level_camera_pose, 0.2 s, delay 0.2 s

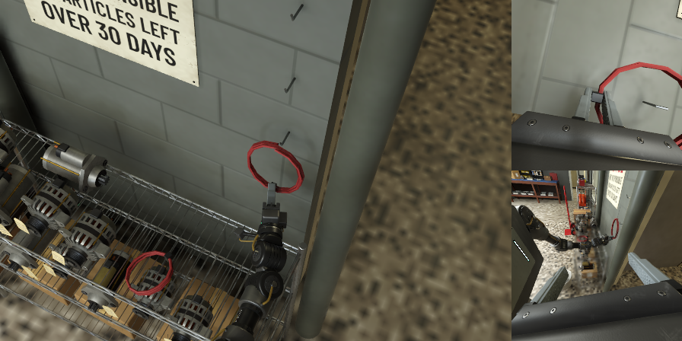R 551 1052 345, -75 38 54, 46 -28 84, 110. L 83 1444 895, 5 0 100, 0 -100 0, 20. Camera 1620, 2 83 55, 100 -3 0
R638763336425538554546472584110 L521861474505500600500400500020

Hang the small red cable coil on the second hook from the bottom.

L525861482505500600500400500000
